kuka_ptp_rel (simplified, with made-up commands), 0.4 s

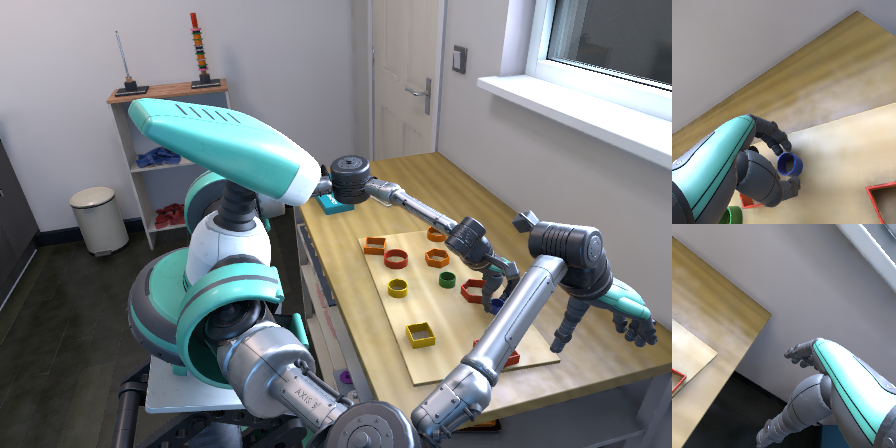R joints 122 71 -81 98 -99 79 -152, 591 -349 194, 0 0 -100, 100 -1 0, 96, tips 15 -12 123, 21 106 124, 4 106 125, -13 107 122, -28 104 102. L joints 111 4 -95 75 60 -84 88, 625 -76 34, -1 -1 -100, -97 -25 1, 37, tips 15 -21 124, 24 -73 125, 6 -73 125, -10 -40 66, -21 -39 60. Torso joints 131. Base. Camera 115 -746 696, 20 84 -50, 97 -25 -5

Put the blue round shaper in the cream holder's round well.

L: PTP_REL {A1 -0.24, A2 0.00, A3 -0.14, A4 0.13, A5 -0.21, A6 0.10, A7 0.24}
L: GRIP(25.9)
L: SET_thumb({thumb_x 0.1, thumb_y -3.0, thumb_z 0.0})
L: SET_index({index_x 0.0, index_y 3.3, index_z 0.0})
L: SET_middle({middle_x 0.0, middle_y 5.6, middle_z 0.0})
